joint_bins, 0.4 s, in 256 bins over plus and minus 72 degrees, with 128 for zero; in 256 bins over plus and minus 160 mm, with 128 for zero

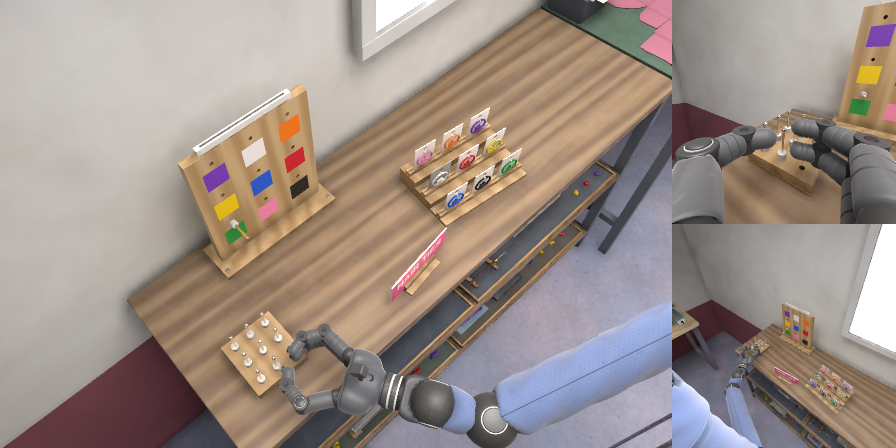R joints 3 18 -61 96 41 -5 104, 667 96 82, 94 33 -6, 33 -94 1, 15, tips 0 -20 159, 15 18 160, -15 18 161. Torso joints 912. Base. Camera 340 300 1069, 37 -41 -83, -79 -61 -5

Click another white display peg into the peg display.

131 124 129 120 127 130 131 25 128 128 128 128 128 128 128 128 128 128 128 128 128
